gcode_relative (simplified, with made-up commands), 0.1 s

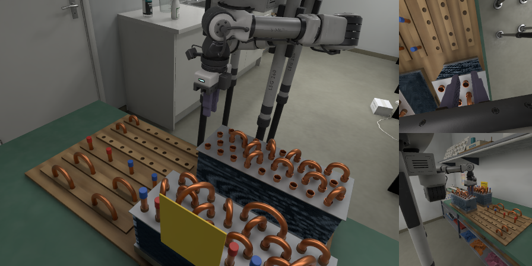R 576 123 228, 0 1 -100, -100 -1 0, 22. Base. Camera 1113 415 596, -69 -41 -59, -55 83 7

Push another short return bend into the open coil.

G91 G1 X-2.0 Y-22.0 Z-8.3
